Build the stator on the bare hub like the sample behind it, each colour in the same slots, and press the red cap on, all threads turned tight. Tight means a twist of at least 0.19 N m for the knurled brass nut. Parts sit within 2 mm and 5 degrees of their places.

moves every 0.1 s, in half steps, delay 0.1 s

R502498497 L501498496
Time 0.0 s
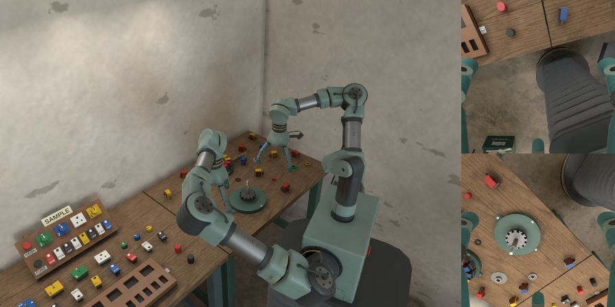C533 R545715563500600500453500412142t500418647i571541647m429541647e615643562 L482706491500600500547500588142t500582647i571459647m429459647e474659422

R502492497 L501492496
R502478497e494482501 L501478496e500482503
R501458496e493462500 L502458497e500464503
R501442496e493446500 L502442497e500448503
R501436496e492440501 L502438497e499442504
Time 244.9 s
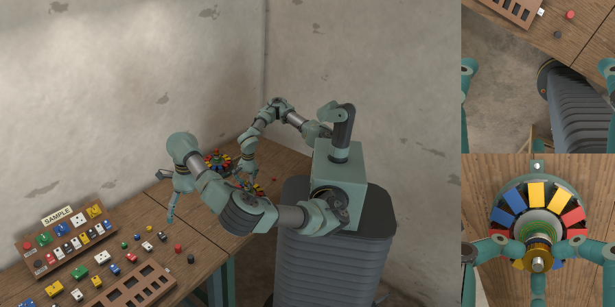C533 R514761583500600500462500593032t500476633i521512632m479512632e554691640 L461694469500600500471500596142t500582647i571459647m429459647e503652414

R500498500500428500500t500499500i500499500m501500500
Rt500502498i497498498m504498497
Rt500506497i494496496m508496495
Rt500507496i491495494m509495494
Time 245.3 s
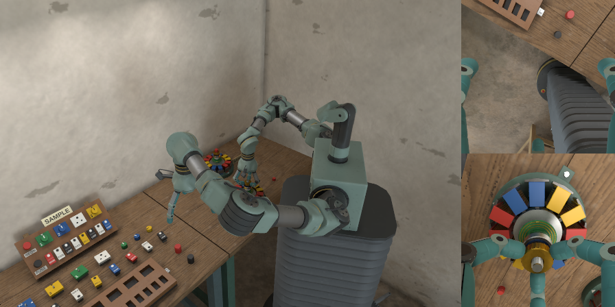C533 R514762583500600500428500569030t500476632i519512632m480511632e553688639 L461694469500600500471500596142t500582647i571459647m429459647e503652414

Rt500506497i492495495m509496495
R503496500500508500500
R503496500500550500500i493495496
R503496500500598500500
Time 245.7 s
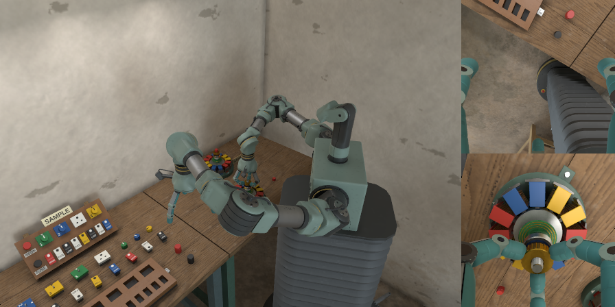C533 R514762583500600500429500570028t500477632i519511631m481511632e553688639 L461694469500600500471500596142t500582647i571459647m429459647e503652414

R501496498500638500500t500504498i494497497m506496497
R501496498502658501500t500503498i495498498m504497498
R501496498502666501500
R501498498500668500500t500504498i494498497m505496497
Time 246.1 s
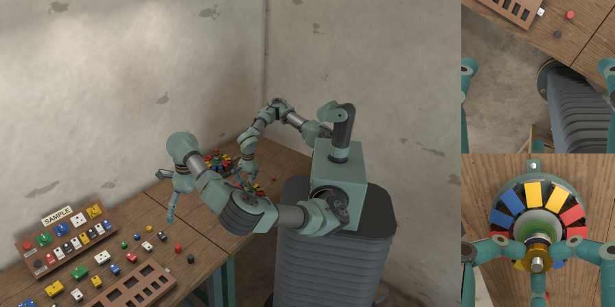C533 R514762583500600500488500599029t500477632i519511632m481511632e554691640 L461694469500600500471500596142t500582647i571459647m429459647e503652414

R501498498500668500500i493498496m507495496
R501498498500670500500t500505497i492497495m508494495
R501498498500670500500
R501496498500670500500
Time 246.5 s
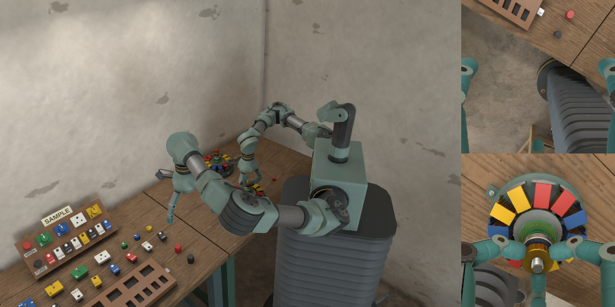C533 R514762583500600500570500572028t500477632i519511631m481511632e554697640 L461694469500600500471500596142t500582647i571459647m429459647e503652414

R501496498500670500500
R501496498500670500500
R501496498500670500500i492497496
R501496498500668500500
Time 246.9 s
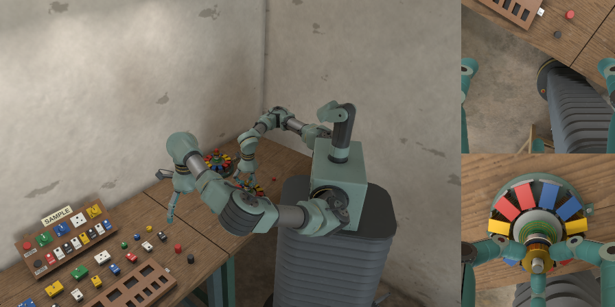C533 R514762583500600500600500491028t500477631i518511631m481511632e555703640 L461694469500600500471500596142t500582647i571459647m429459647e503652414

R500496500500668500500
R500496500500668500500
R500496500500670500500
R500498500500670500500
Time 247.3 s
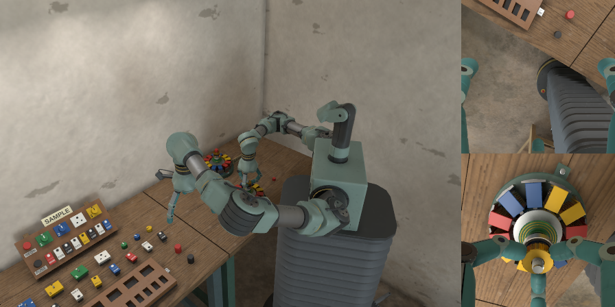C533 R514762583500600499556500417028t500478631i518511632m481512632e555709640 L461694469500600500471500596142t500582647i571459647m429459647e503652414

R500498500500670500500
R500498500500670500500
R500496500500670500500
R500496500500670500500t500503499i493498497m506495496
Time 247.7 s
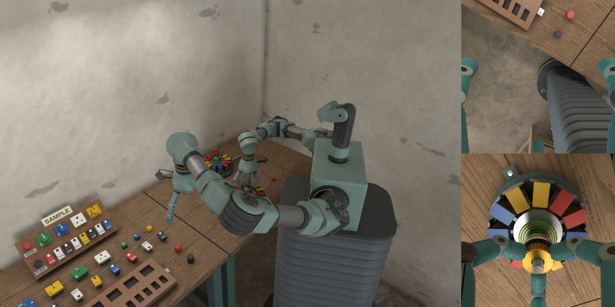C533 R514762583500600500471500404028t500478631i519511632m481511632e555716638 L461694469500600500471500596142t500582647i571459647m429459647e503652414

R500496500500670500500t500501500i498499499m502498499
R502498501500654500500t500499500i501500500m499500500
R503498500500572500500t500498499i501501500m498501500
R503498500500474500500t500497499i502502500m497502500
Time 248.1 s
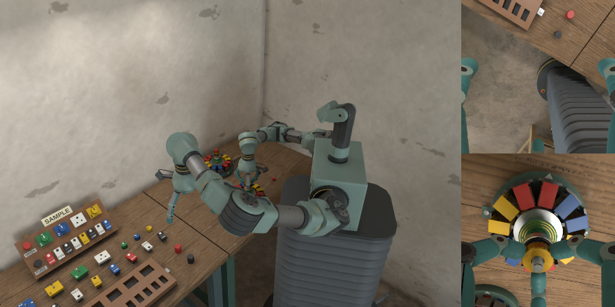C533 R514762583500600500409500459031t500476632i521511632m481512632e555723636 L461694469500600500471500596142t500582647i571459647m429459647e503652414

R503498500500392500500m497502500
R503498500500352500500
R503498500500338500500i502501500m498501500
R503498500500334500500t500499501
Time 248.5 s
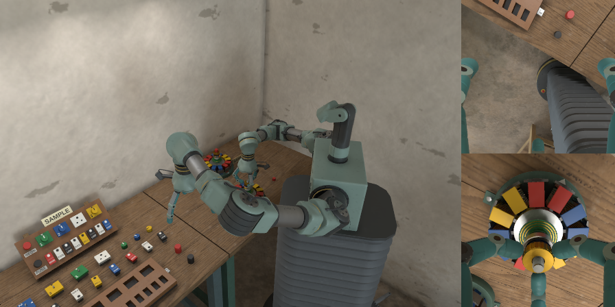C533 R514762583500600500437500423036t500473631i522513632m478514632e555720637 L461694469500600500471500596142t500582647i571459647m429459647e503652414

R501498498500332500500
R501498498500332500500
R503496500500332500500
R503496500500332500500
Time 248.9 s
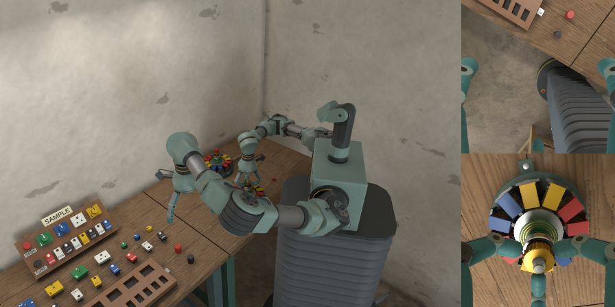C533 R514762583500600500519500402039t500472632i523514632m477514632e555713639 L461694469500600500471500596142t500582647i571459647m429459647e503652414

R503496500500332500500
R503498500500332500500
R503498500502332501500
R503498500502332501500
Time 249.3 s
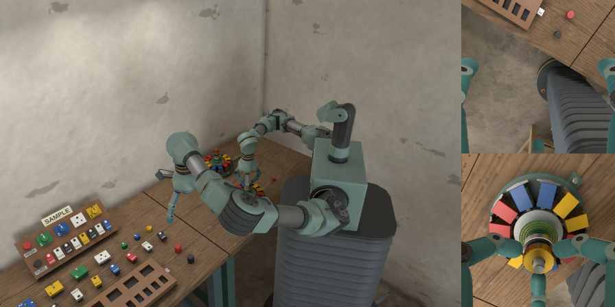C533 R514762583500600500588500453039t500472632i523514632m477514632e555706640 L461694469500600500471500596142t500582647i571459647m429459647e503652414

R503498500500332500500
R501498498500332500500
R501496498500332500500
R501496498500330500500
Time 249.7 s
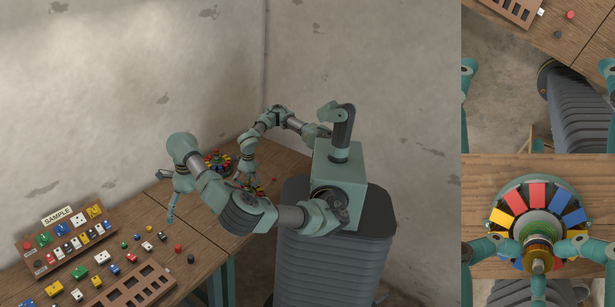C533 R514762583500600500592500538039t500472632i523514632m477514632e554700640 L461694469500600500471500596142t500582647i571459647m429459647e503652414

R503496500500330500500
R503498500500330500500
R503498500500332500500
R503498500500332500500t500505500i497498500m503498500
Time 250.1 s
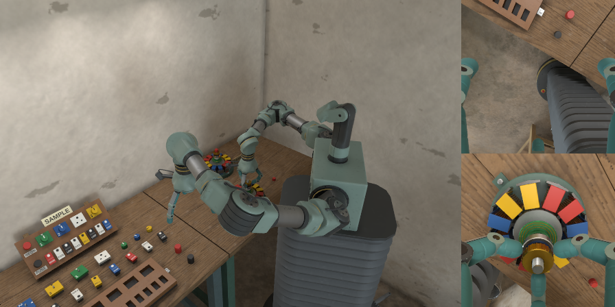C533 R514762583500600500528500596039t500472632i523514632m477514632e554695640 L461694469500600500471500596142t500582647i571459647m429459647e503652414

R503498500500332500500t500506500i496498500m504497500
R501496498500340500500i496498500
R501496498500380500500t500498500i496498500m504497500
Ri499499500m501500500
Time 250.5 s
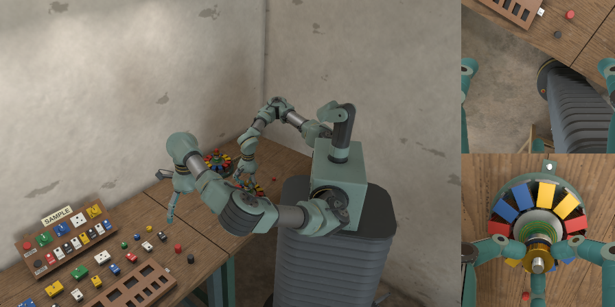C533 R514762583500600500445500584031t500477633i520512633m479512633e553690640 L461694469500600500471500596142t500582647i571459647m429459647e503652414

Rt500501499i498498498m504499498
R503498500500490500500t500505498i494496496m507497496
Rt500507497i491494494m510495494
hold
